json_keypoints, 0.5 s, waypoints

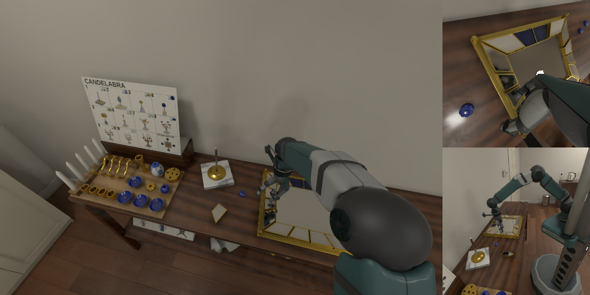R 327 446 868, -64 12 -76, 63 -48 -61, 39, tips 15 9 125, 15 84 125, 7 43 74. Base. Head 57 46. Camera -16 241 1514, 38 59 -72, 84 -54 0
{"arm": {"points": [403.9, 431.7, 959.0, 308.2, 460.5, 886.3, 345.6, 432.0, 850.0], "thumb": [15.1, 9.2, 124.6], "index": [15.0, 83.9, 125.5], "middle": [6.6, 43.4, 74.0]}, "base": [0.0, 0.0, 0.000], "head": [1.000, 0.798]}

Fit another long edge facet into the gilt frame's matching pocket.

{"arm": {"points": [266.8, 492.4, 957.1, 191.1, 517.6, 862.7, 215.4, 465.7, 847.9], "thumb": [15.2, 8.9, 124.6], "index": [15.0, 83.8, 125.5], "middle": [6.6, 43.7, 73.5]}, "head": [0.999, 0.798]}
